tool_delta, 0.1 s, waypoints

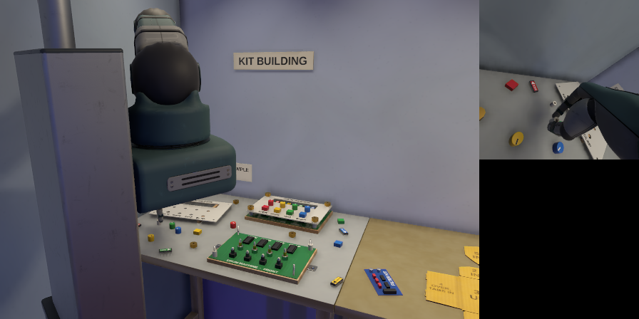R -260 494 1152, 0 100 0, -24 0 97, 2, tips 15 33 124, 17 55 125, 6 44 66. Base. Camera 550, 0 26 97, 100 1 0

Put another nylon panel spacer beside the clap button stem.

R473468478500500499499t501510497i501491496m500500498 B500500500
